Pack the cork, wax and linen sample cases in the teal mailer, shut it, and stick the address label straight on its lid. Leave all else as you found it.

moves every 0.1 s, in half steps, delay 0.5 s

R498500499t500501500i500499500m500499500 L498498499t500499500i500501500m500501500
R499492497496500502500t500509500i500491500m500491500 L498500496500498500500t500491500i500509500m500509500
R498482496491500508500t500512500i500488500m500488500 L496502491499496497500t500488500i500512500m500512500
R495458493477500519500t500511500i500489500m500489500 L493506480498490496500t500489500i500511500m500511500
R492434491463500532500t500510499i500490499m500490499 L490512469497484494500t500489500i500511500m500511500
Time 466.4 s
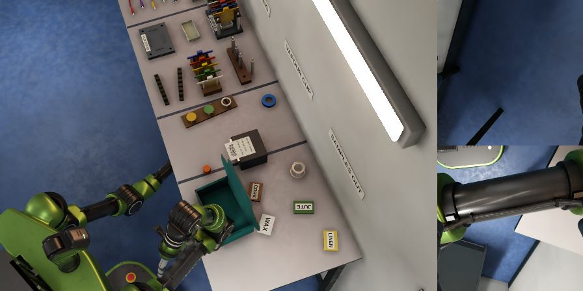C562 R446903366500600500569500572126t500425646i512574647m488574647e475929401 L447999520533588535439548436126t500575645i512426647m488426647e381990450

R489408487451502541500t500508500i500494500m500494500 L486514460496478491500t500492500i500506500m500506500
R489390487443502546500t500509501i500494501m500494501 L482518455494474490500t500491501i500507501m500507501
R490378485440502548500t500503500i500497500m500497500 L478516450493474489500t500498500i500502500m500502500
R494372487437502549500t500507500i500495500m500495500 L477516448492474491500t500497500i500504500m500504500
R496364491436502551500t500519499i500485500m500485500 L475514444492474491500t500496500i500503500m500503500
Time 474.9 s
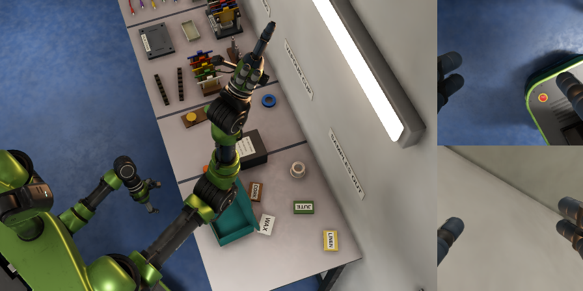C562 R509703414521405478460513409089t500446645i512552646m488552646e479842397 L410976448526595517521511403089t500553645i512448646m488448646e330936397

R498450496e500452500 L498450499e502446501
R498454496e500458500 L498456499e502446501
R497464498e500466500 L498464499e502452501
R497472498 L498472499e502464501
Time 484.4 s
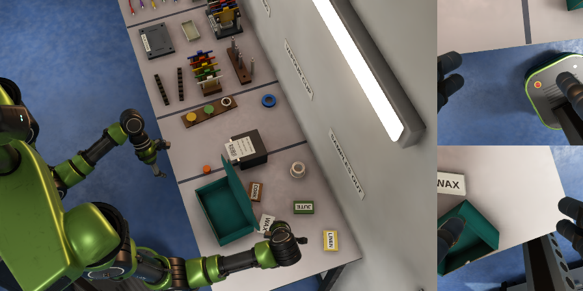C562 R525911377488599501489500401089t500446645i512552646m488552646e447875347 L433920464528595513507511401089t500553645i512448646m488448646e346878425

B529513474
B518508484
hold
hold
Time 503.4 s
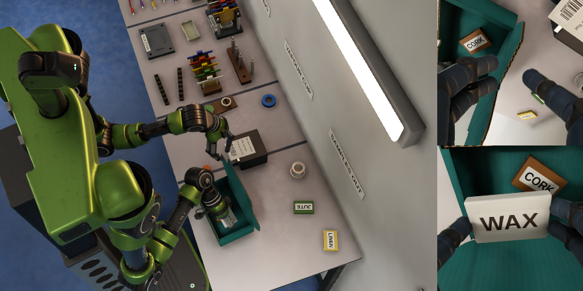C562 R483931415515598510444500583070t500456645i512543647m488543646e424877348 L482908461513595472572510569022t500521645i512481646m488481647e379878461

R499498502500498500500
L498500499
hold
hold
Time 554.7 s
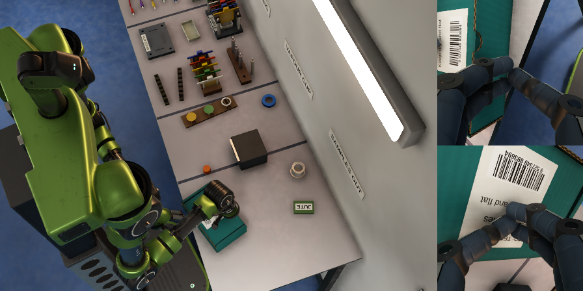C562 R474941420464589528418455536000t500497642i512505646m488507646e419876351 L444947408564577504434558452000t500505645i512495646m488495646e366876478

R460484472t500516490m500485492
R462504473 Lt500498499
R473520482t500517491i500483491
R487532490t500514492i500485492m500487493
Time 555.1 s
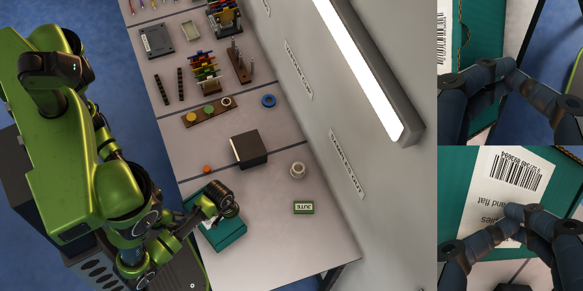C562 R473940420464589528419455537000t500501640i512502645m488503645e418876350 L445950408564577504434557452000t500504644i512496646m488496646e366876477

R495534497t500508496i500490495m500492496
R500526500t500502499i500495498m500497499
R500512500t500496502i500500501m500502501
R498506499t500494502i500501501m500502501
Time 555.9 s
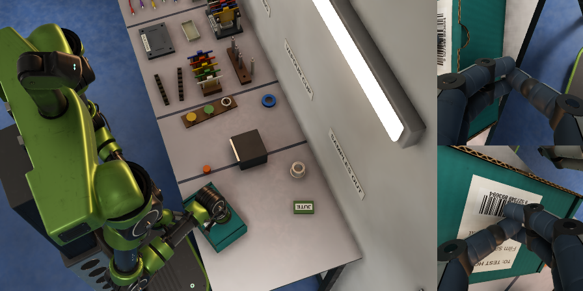C562 R467941415464589528418455537000t500501641i512503645m488504646e413874345 L445950408564577504434558452000t500505645i512496646m488496646e366876477

R527422477t500474503i500522501m500521501 L498500499
R536418470t500475502i500523501m500521501
R536424470
R531436474t500493500i500508500m500507500
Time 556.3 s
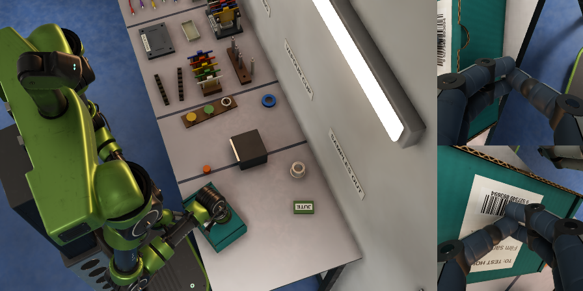C562 R467939415464589528418455537000t500498642i512504646m488505646e413874344 L445950408564577504434558452000t500505645i512496646m488496646e366876477

R522456483i500503499
R510476490
Rt500501500i500500499m500500499
hold
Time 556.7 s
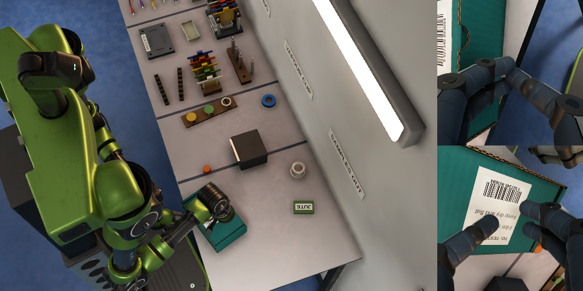C562 R472927411464589528418456537034t500473645i512524648m488525647e412875347 L445950408564577504434558452000t500505645i512496646m488496646e366876477

Ri500499500m500499500
R500500500m500499500
hold
hold
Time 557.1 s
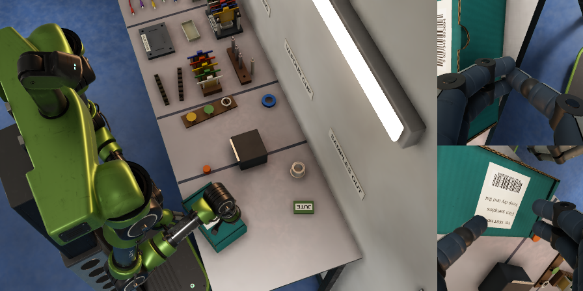C562 R475920408464589528418455537042t500470645i512529647m488529647e412875349 L445950408564577504434558452000t500505645i512496646m488496646e367876477

hold
R500500500 L498498499
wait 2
L501500503
L508502507
L515502513500498500500
L522502517
L526502519
L526500519
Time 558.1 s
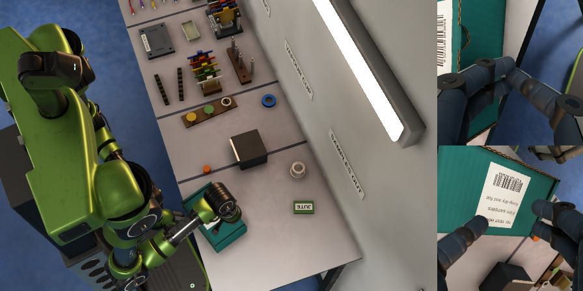C562 R476920408464589528418456537041t500470645i512528647m488528647e412875349 L445950408564577504434558452000t500505645i512496646m488496646e367876477

L526500519
L526500519
L522500517
L517498514
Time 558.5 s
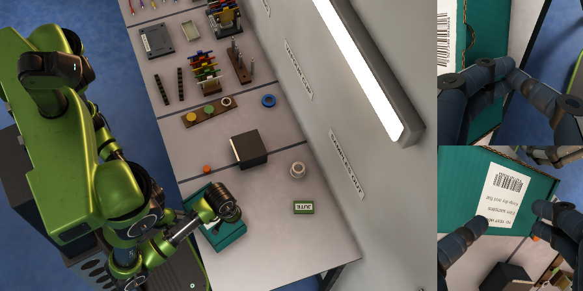C562 R476920408464589528418456537041t500470645i512528647m488528647e412875349 L448950410564577505434557452000t500505645i512496646m488496646e366876476

L508496507
L497492498
L480484486
L466472476
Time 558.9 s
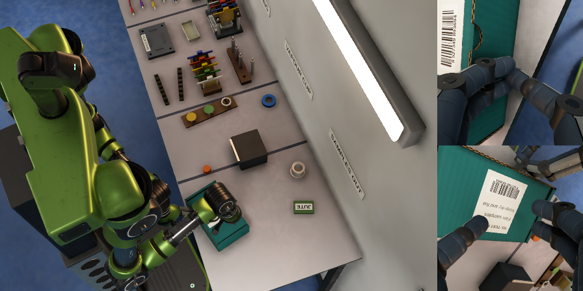C562 R476920408464589528418456537041t500470645i512528647m488528647e412875349 L452951413564577505434557451000t500505645i512496646m488496646e365876474

L453452466t500505501i500495501m500495501
L445432459t500518501i500483501m500483501
L442418457t500525501i500475501m500479501
L443414458t500522500i500478500m500478500
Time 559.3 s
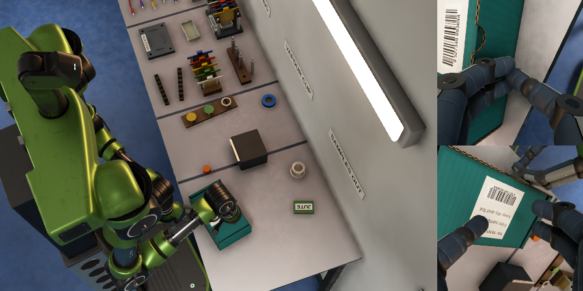C562 R476920408464589528418455537041t500470645i512528647m488528647e412875349 L453950414564577505434557451000t500505645i512496646m488496646e365876474

R500498500 L453426466
L464444474
L478468485
hold
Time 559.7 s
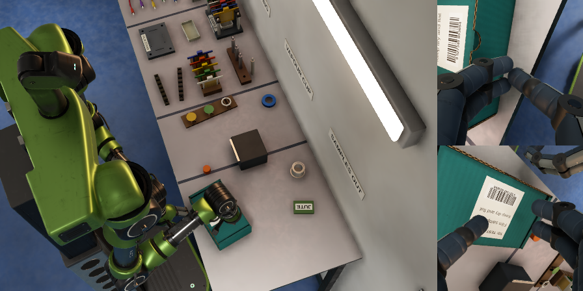C562 R476920408464589528418455537041t500470645i512528647m488528647e412875349 L446942409564577505434558451009t500514646i512488647m488488647e366875479

hold
hold
hold
hold
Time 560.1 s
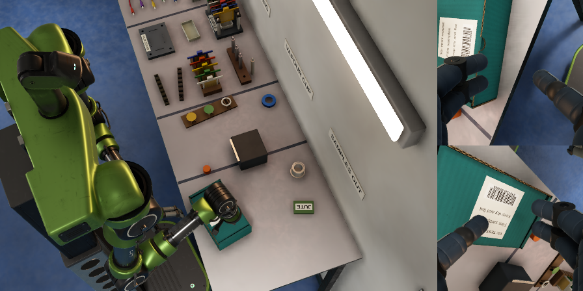C562 R476920408464589528418455537041t500470645i512528647m488528647e412875349 L439930404564577505434558452044t500531646i512470647m488470647e367875481

hold
hold
hold
hold
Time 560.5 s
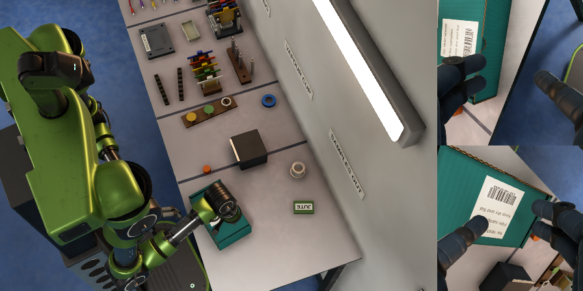C562 R476920408464589528418456537041t500470645i512528647m488528647e412875349 L438929403564577505434558451045t500532646i512470647m488470647e368875482

hold
hold
hold
hold
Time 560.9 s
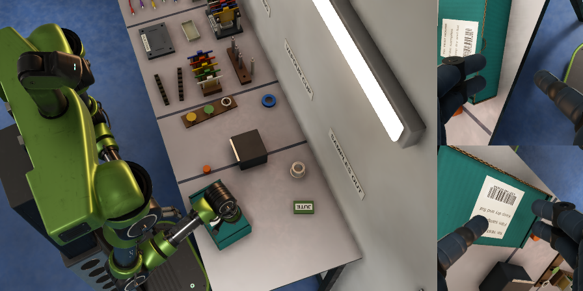C562 R476920408464589528418456537041t500470645i512528647m488528647e412875349 L438929403564577505434558451045t500532646i512470647m488470647e368875482

hold
hold
hold
hold
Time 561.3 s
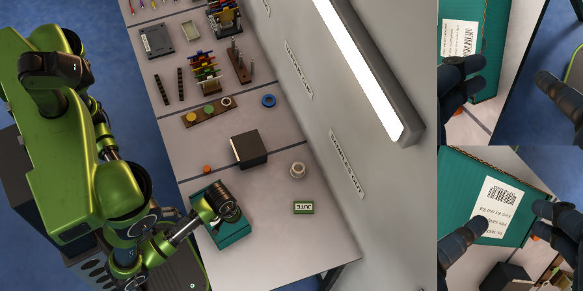C562 R476920408464589528418456537041t500470645i512528647m488528647e412875349 L438929403564577505434558451045t500532646i512470647m488470647e368875482

done
